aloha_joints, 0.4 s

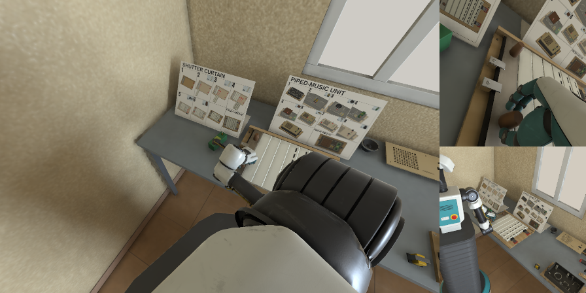R joints -15 15 103 -22 -88 90, 287 -412 825, -1 0 -100, 8 -100 0, 29, tips 16 25 124, 24 68 125, 6 68 125, -10 41 59, -22 41 54. Torso joints 449. Base. Head -42 54. Camera 45 -52 1542, 44 -39 -81, -67 -74 0
[-0.258, 0.268, 1.799, -0.386, -1.530, 1.571, 0.30, 0.016, 0.025, 0.124, 0.024, 0.068, 0.125, 0.006, 0.068, 0.125, -0.010, 0.041, 0.059, -0.022, 0.041, 0.054, 0.449, 0.000, 0.000, 0.000, -0.732, 0.944]

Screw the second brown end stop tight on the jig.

[-0.575, 0.593, 1.935, -0.041, -0.865, 0.968, 0.29, 0.015, 0.025, 0.124, 0.024, 0.069, 0.125, 0.006, 0.069, 0.125, -0.010, 0.040, 0.063, -0.021, 0.039, 0.059, 0.449, 0.000, 0.000, 0.000, -0.731, 0.944]
